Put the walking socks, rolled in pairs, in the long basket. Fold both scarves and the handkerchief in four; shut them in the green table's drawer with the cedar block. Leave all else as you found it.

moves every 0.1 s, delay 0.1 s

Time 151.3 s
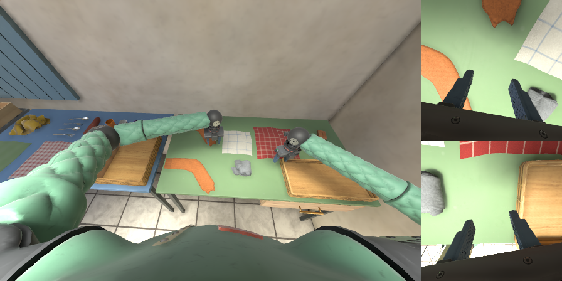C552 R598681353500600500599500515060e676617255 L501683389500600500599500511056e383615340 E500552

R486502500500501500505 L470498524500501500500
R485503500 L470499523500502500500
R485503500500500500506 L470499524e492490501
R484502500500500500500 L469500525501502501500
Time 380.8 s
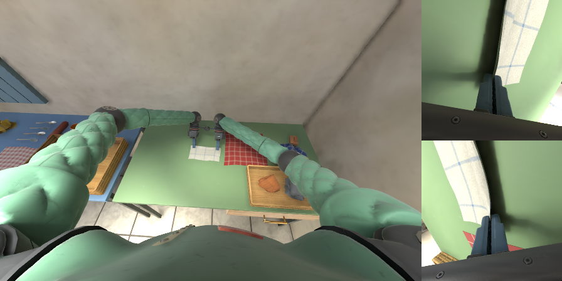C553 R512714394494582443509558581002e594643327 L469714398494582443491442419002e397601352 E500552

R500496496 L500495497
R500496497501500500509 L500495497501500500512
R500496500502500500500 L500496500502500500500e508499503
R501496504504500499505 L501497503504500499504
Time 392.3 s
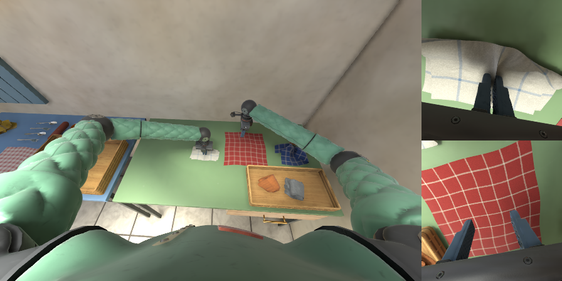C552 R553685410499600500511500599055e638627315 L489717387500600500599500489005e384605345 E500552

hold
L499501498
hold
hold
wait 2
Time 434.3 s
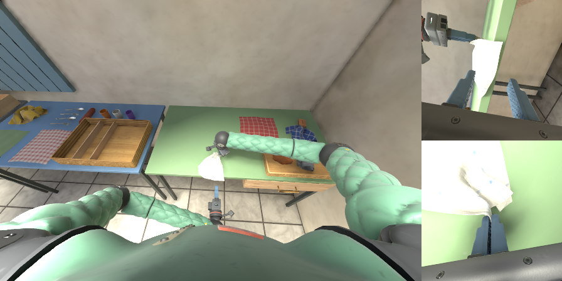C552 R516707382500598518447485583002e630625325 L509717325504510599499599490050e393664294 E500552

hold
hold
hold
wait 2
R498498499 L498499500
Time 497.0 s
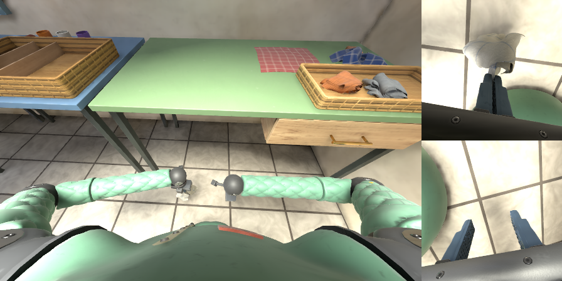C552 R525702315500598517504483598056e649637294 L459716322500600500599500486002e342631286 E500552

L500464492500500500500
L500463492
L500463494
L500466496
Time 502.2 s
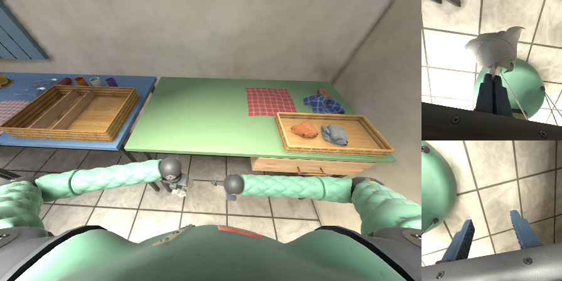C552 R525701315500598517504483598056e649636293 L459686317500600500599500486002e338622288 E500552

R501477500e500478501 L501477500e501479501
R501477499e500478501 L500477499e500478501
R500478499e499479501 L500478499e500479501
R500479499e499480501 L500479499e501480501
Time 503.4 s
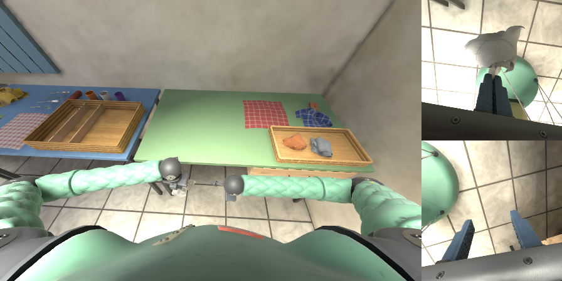C552 R525701315500598517504483598056e649637293 L460687317500600500599500486002e338624287 E500552

R500491499e499490501 L500490499e501490501
R500494499e500495502 L500493499e500495502
hold
hold
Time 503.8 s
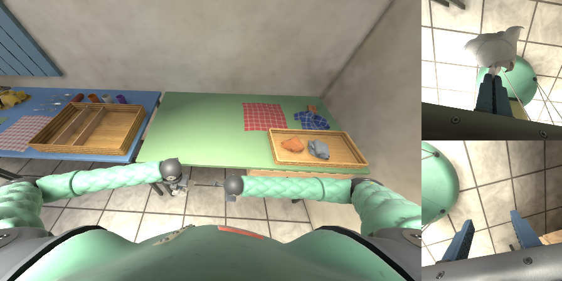C552 R525703315500598517505483598056e649637293 L459688317500600500599500486002e338624287 E500552

hold
R501497499 L501497499
R501493499e499494501 L501493499e501494501
R500486499e499487501 L501487499e501487501
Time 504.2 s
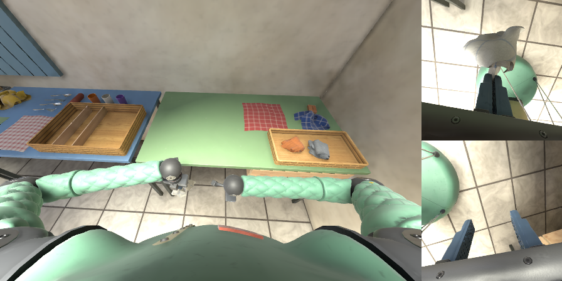C552 R525702315500598517504483598056e649636293 L460688317500600500599500486002e338623287 E500552

R500480499e499481501 L500480499e501481501
R500475499e500478502 L500475499e500479502
R500472499e500477503 L500472499e500478502
R500475500e500478502 L501475499e501478502
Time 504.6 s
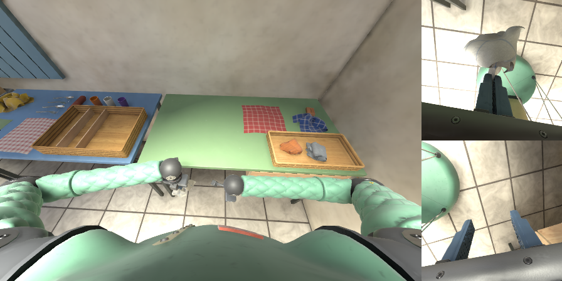C552 R525701315500598517504483598056e649635293 L459687317500600500599500486002e338622287 E500552

R501477500e499478501 L501477499e501479502
R501477499e500478501 L500476500e501478502
R501477499e500478502 L500477499e500478501
R500478499e499479502 L501478499e501479501
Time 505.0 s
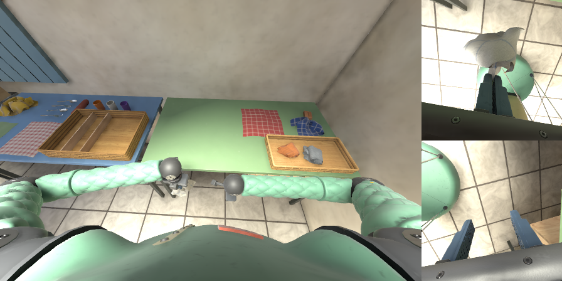C552 R525701315500598517504483598056e649637293 L459686317500600500599500486002e338623287 E500552

R500479499e499479502 L501479499e501479501
R500478499e499478501 L500477499e501478501
R501478499e500478501 L500478499e501479501
R501477499e500478502 L501477499e501478502
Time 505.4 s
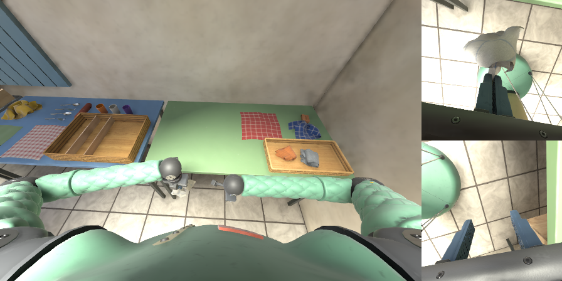C552 R525701315500598517504483598056e649636293 L459686317500600500599500486002e338622287 E500552

R501478499e499479502 L501478499e501479502
R500481499e499480501 L500480499e501480501
R500485499e499480500 L500485499e501481500
R500492499e499488501 L501492499e501489501
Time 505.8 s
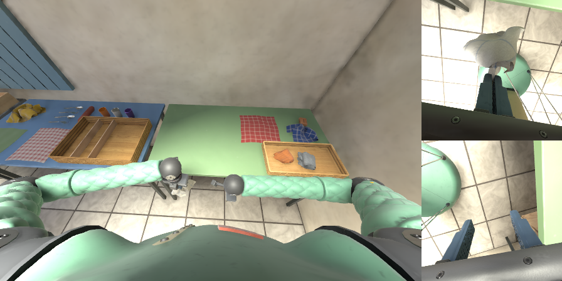C552 R525701315500598517505483598056e649636293 L459687317500600500599500486002e338623287 E500552

hold
hold
hold
L500498499
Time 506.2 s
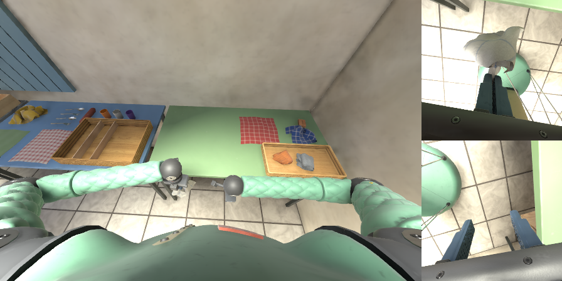C552 R525703315500598517504483598056e649637293 L460688317500600500599500486002e338624287 E500552

R501498499
hold
hold
R499499500502500500500 L501499504
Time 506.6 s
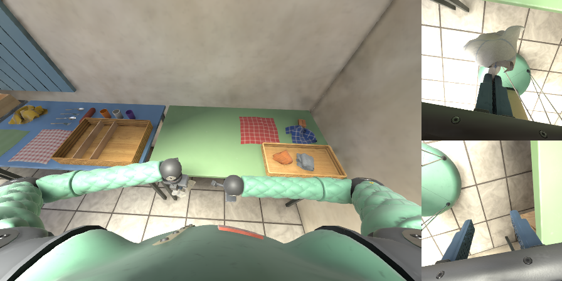C552 R525702315500598517504483598056e649637293 L459688316500600500599500486002e338624287 E500552

R499500500505500500500 L501499510
R498502500508500499500 L502500516
R497503500511500499500 L503501520
R496504501512500500500 L503503524
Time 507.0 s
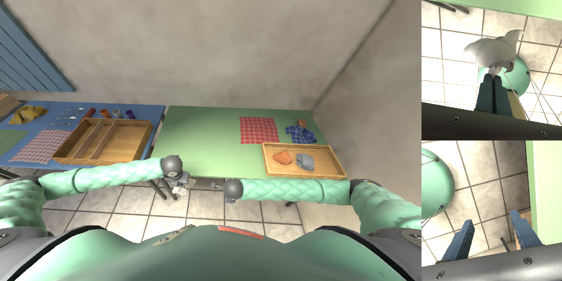C552 R524704315501596528504472596056e648639291 L460689323500600500599500486002e339624289 E500552

R496504501513500500500 L503503526
R495504502514500499500 L503503526
R494504502514500499500 L503503526
R494504501514500499500 L503504526
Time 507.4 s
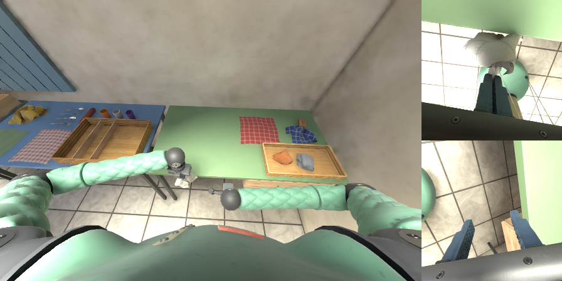C552 R522706316502590544504456590056e646642289 L461690333500600500599500486002e342625293 E500552

R495503502514500499500 L503504525501501500500e509500514
R493504501514497500500 L504505524501505500500e510498516
R492504501513494501500 L504506524500510500500
R492505501513492501500 L504508523500512500500
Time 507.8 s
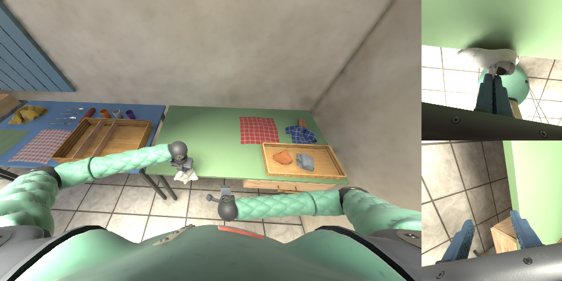C552 R518708317500578563500437578056e642647286 L463694346500600500598500478002e346625300 E500552

R491505502513492501500e498501503 L504508522500512500500
R490504502513493502500e497501504 L505509522501512500500
R490504502513493502500 L504508522501513500500
R490504501512492501500 L504508520500513500500
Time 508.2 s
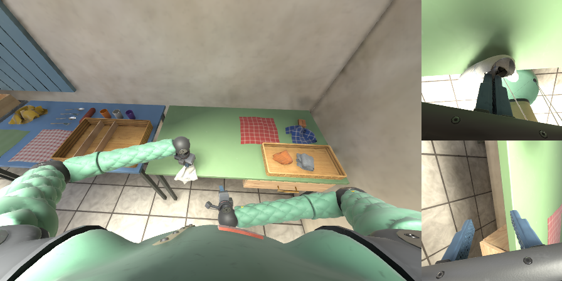C552 R514711319490564576494423563056e641648286 L464698356500600500592500460002e350625305 E500552

R490503501512492501500 L504507520500513500500
R490502501512493501500 L504505520500513500500
R490503501511495501500 L503503519501513500500
R490503500510497502500 L504502518501514500500
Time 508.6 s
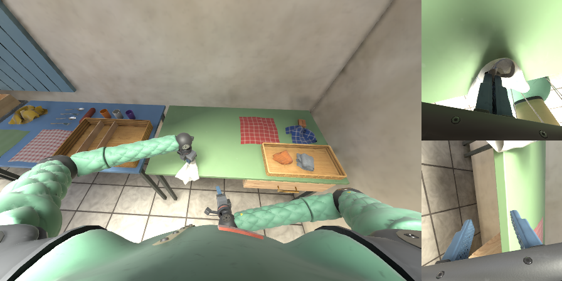C552 R509712319482550585489413549056e639650286 L465701364500600500583500443002e354624310 E500552

R491502501509499502500 L504502518500514500500
R491501502509500502500e488508504 L504502517500514500500
R490501501508500502500 L503501517500514500500e509494516
R490502501508500502500 L503500517500515500500
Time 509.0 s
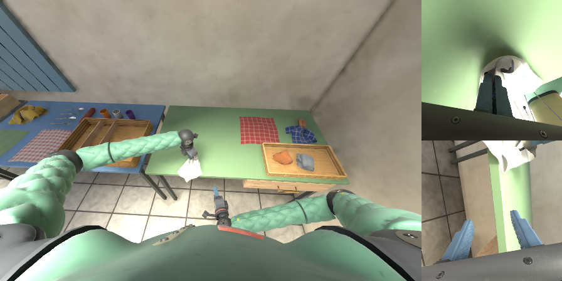C552 R505713320480538590492407537056e634653286 L467702372500600500569500427002e357622316 E500552

R490501501508500502500 L504500516500515500500
R490500501508500502500 L503500514501515500500
R490500500508500502500 L503500514501514500500
R490500500508500502500 L503499513500513500500
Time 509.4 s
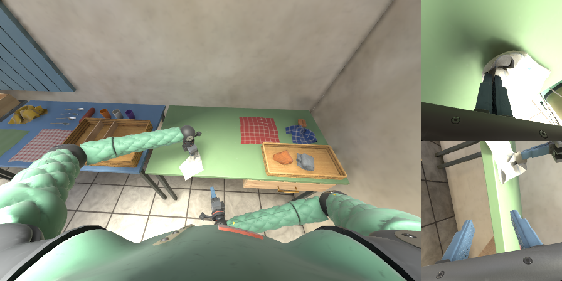C552 R501714321479526594495403525056e629657285 L468703379500600500551500414002e360619321 E500552

R491500501507500501500 L503499511500512500500
R493499501505500501500 L502499508500510500500
R495499500504500501500 L502499505500506500500
L501498502501503500500
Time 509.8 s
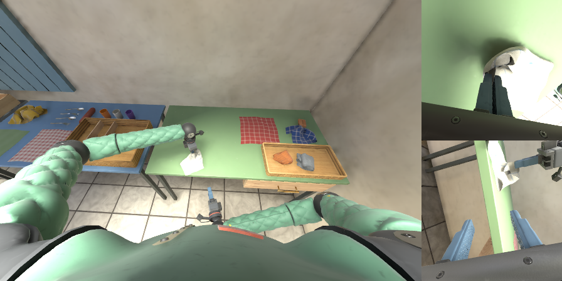C552 R497714321479518596496402517056e625659285 L469703383500600500538499408002e362618323 E500552

L500498500
hold
hold
R501497500 L501494497
R500494501e500497506 L501487494
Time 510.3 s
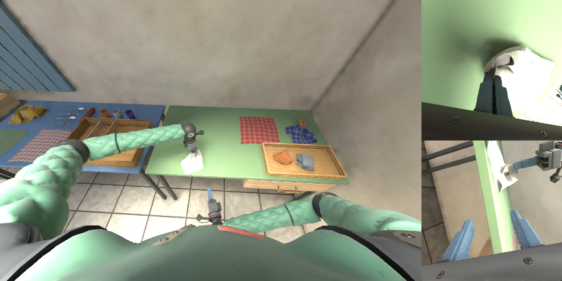C552 R497714321478517596496402517056e625659285 L469703384500600500537500407002e362618323 E500552

R500491501e500496506 L501480492
R500489500e501496505 L501475490499501500500
R501488500 L501470487
R501486501 L501468485
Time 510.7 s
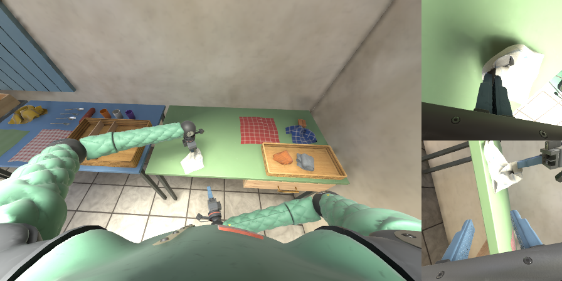C552 R497711322478517596496402517056e626658287 L469695380500600500537500407002e359614323 E500552

R500485501 L501466485500500501500
R500485501 L501467486e494487504
R501485501 L501467485
R501485501501500500500 L501466485
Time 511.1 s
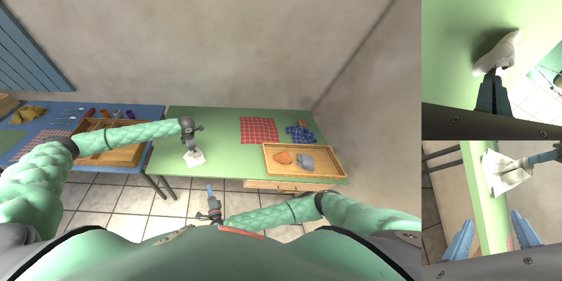C552 R497705323478517596496402517056e627657287 L469681374500600500537500407002e355609323 E500552

R501485501e501496506 L500466485
R501485500e501495507 L501466484
R501484500502500501500 L501467484
R500485501 L501468485
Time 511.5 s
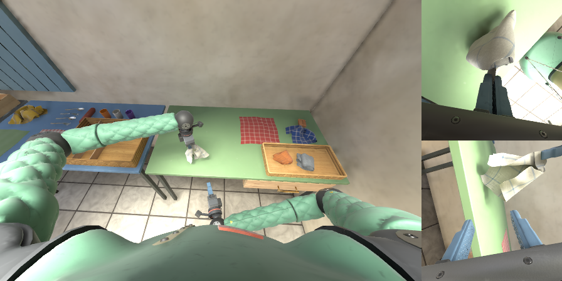C552 R497700323479517596496401516056e628656289 L469668369500600500537500407002e352605323 E500552

R500485501 L501470486
R501487500501500500500 L501473487
R501490500 L501479489
R500492500 L501484492
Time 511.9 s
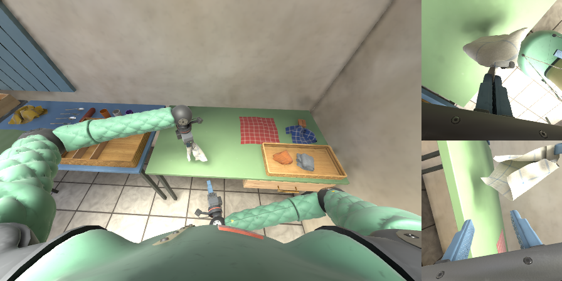C552 R497694324478515597497401514056e629655289 L469655363500600500537500407002e350601323 E500552

R500495499 L501491495
hold
hold
hold
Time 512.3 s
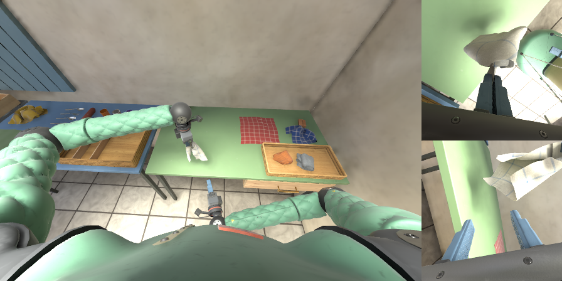C552 R497692324478515597497401514056e629655289 L469652361500600500537500407002e350600324 E500552

hold
hold
hold
hold
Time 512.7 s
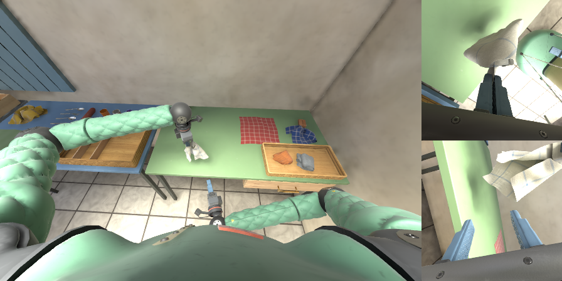C552 R497692324478514597497401514056e629655289 L469652361500600500537500407002e350600324 E500552

hold
hold
hold
hold
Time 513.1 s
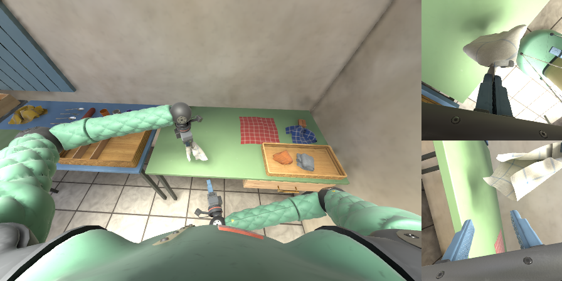C552 R497692324478514597497401514056e629655289 L469652361500600500537500407002e350600324 E500552

hold
hold
hold
hold
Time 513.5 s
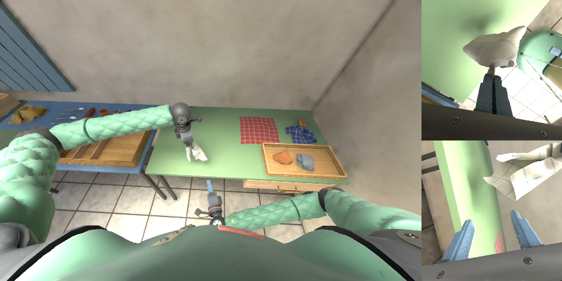C552 R497692324478514597497401514056e629655289 L469652361500600500537500407002e350600324 E500552

hold
hold
hold
R500498499500501503500
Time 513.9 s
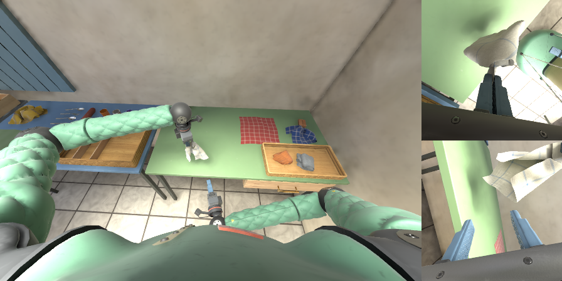C552 R497692324478514597497401514056e629655289 L469652361500600500537500407002e350600324 E500552

R498498499499501506500e498500503
R496498499498501509500
R496497500498501512500
R495497500497501515500
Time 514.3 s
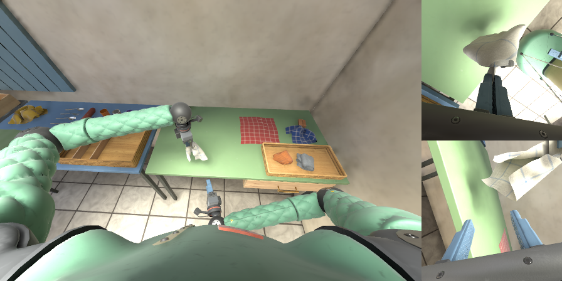C552 R496692324478514597509402516056e628656288 L469652361500600500537500407002e350600324 E500552

R494496501497501516497
R493496501497501516500e497502500
R494496501497501516500e497501501
R494496502496501517500e497502500 L502499499
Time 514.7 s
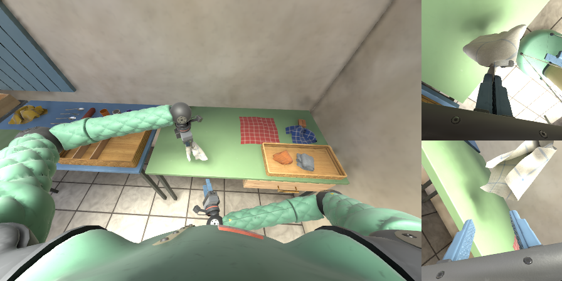C552 R493691325476513596533408521053e627657287 L469652361500600500537500407002e350600324 E500552

R493497502496501517500e497503499
R493496503497501516500
R493496503497501516500
R493496503496501517500
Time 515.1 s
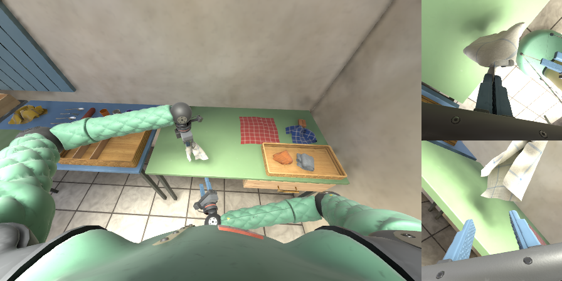C552 R490690327475513596552418524053e626658286 L470652361500600500537500407002e350600324 E500552

R493497503496501517500e496503500
R493497504497501516500e495502501
R493497505497501516500e495502500
R494497504497501516500e495503499
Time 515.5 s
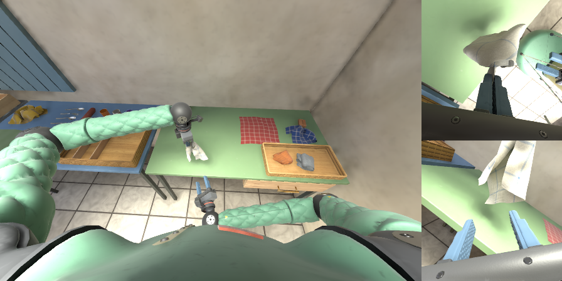C552 R486689329473511596573437528053e624661284 L470653361500600500537500407002e350600324 E500552

R494497504497501516497e495504500
R493497505496501517500e494504500
R493497506496501516500e494503499
R493497505497501516500e493503499
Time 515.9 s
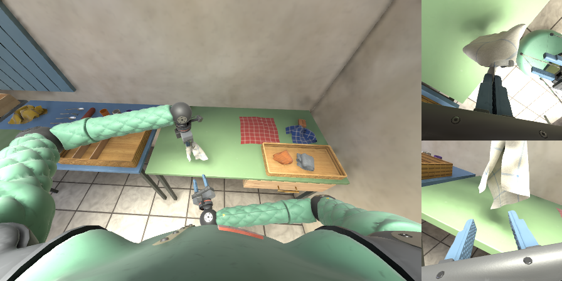C552 R483688331473510596586459529050e622662283 L470652361500600500537500407002e350600324 E500552

R493497505497501516500e493504499
R493498506496501517500e493504499
R493498507496501516500e493503500 L501498499
R493497508497501516497e492503501
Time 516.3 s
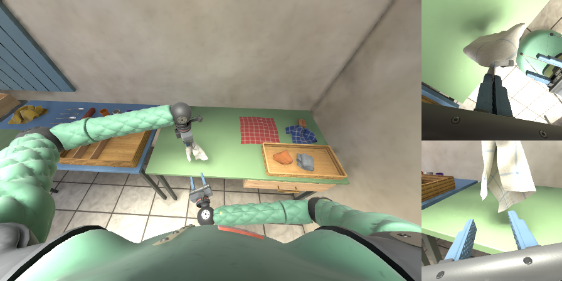C552 R479687335472509596594482529050e619664282 L470652361500600500537500407002e350600324 E500552

R493497509497501516500e492504501
R493497511497501517500e492504502
R493498513496501517496e491503503
R493498514496501516500e490503503
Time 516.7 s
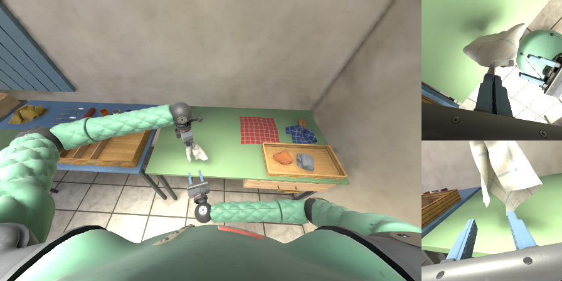C552 R476687339472506596596505528045e617666281 L470652361500600500537500407002e350600324 E500552

R493498514497501516500e490503503
R493498513497501515500e490503503
R494498512497501513500e491502504
R496498510498501510500
